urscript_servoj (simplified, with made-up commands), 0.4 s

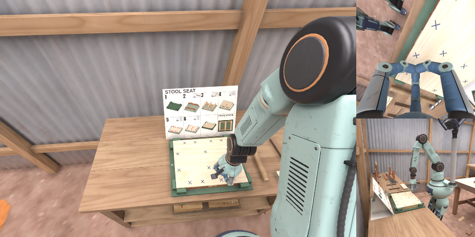R joints 5 26 140 0 10 -5, 303 -26 879, 0 -1 -100, 100 0 0, 0, tips 0 -6 131, 6 3 132, -6 3 132. Torso joints 313. Base. Head -5 48. Camera 47 204 1563, 67 -6 -74, -9 -100 0
servoj([0.0785, 0.4452, 2.4470, 0.0027, 0.1683, -0.0822])
rq_move(255)
set_thumb([0.000, -0.006, 0.131])
set_index([0.006, 0.003, 0.132])
set_middle([-0.006, 0.003, 0.132])
set_torso([0.313])
set_base([0.000, 0.000, 0.0000])
set_head([-0.0859, 0.8386])

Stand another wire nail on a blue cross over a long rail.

servoj([0.0793, 0.5627, 2.4288, 0.1224, 0.0674, -0.2017])
rq_move(226)
set_thumb([0.000, 0.011, 0.115])
set_index([-0.016, -0.010, 0.109])
set_middle([0.016, -0.009, 0.108])
set_base([0.000, 0.000, 0.0002])
